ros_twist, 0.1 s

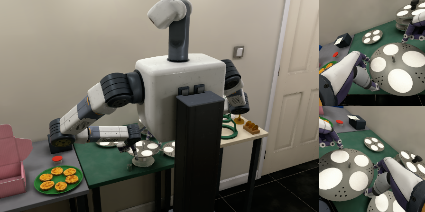R 468 -82 86, -11 24 -96, 90 44 1, 53, tips 13 1 125, 13 93 127, 7 45 63, -10 43 56, -22 42 51. L 409 67 85, 9 -24 -97, -95 -31 -1, 56, tips 11 1 125, 13 -94 126, 6 -45 63, -10 -43 56, -22 -42 51. Base. Camera -887 499 937, 84 -38 -39, -41 -91 1

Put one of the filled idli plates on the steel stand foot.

right_twist: {linear: {x: 0.000, y: 0.001, z: -0.106}, angular: {x: 0.00, y: 0.00, z: 0.00}}
right_gripper: {position: 0.038}
right_thumb: {thumb_x: -0.024, thumb_y: 0.000, thumb_z: 0.000}
right_index: {index_x: 0.000, index_y: 0.000, index_z: 0.000}
right_middle: {middle_x: 0.000, middle_y: 0.000, middle_z: 0.000}
right_ring: {ring_x: 0.000, ring_y: 0.000, ring_z: 0.000}
right_little: {little_x: 0.000, little_y: 0.000, little_z: 0.000}
left_twist: {linear: {x: 0.002, y: 0.006, z: -0.105}, angular: {x: 0.00, y: 0.00, z: 0.00}}
left_gripper: {position: 0.041}
left_thumb: {thumb_x: 0.000, thumb_y: 0.000, thumb_z: 0.000}
left_index: {index_x: 0.000, index_y: 0.000, index_z: 0.000}
left_middle: {middle_x: 0.000, middle_y: 0.000, middle_z: 0.000}
left_ring: {ring_x: 0.000, ring_y: 0.000, ring_z: 0.000}
left_little: {little_x: 0.000, little_y: 0.000, little_z: 0.000}
cmd_vel: {linear: {x: 0.000, y: 0.000}, angular: {z: 0.00}}
